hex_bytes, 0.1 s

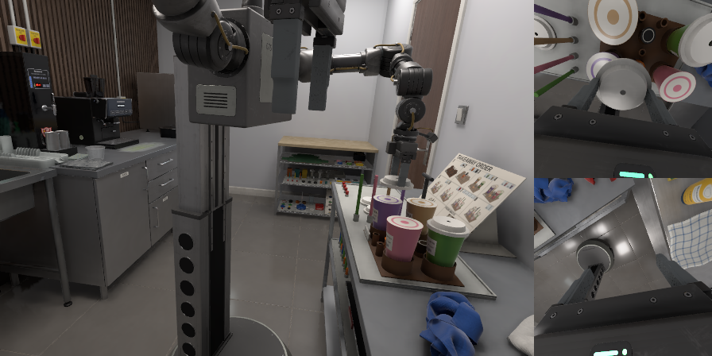R 39 2 321, 0 100 0, -40 0 -92, 110. L 418 228 874, 0 100 0, -15 0 -99, 80. Base. Camera 463, 1 27 96, 100 -5 0

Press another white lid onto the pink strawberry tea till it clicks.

8008008008008008000007F693381E8008008005BF800800800
